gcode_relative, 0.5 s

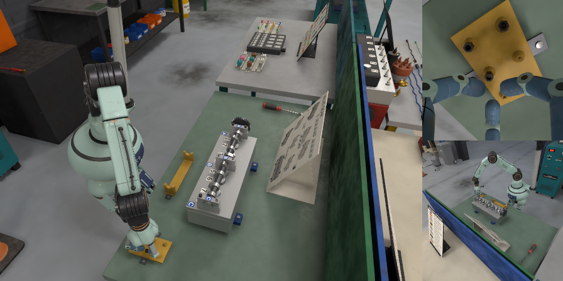R 337 -391 42, 0 0 -100, 87 50 0, 20, tips 0 -18 133, 16 9 133, -15 9 133. Base. Camera 714 -770 945, -26 70 -66, 94 33 -2

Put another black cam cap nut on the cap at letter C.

G91 G1 X-8.2 Y0.7 Z-23.3 A0.0 B0.0 C0.0 S19.5
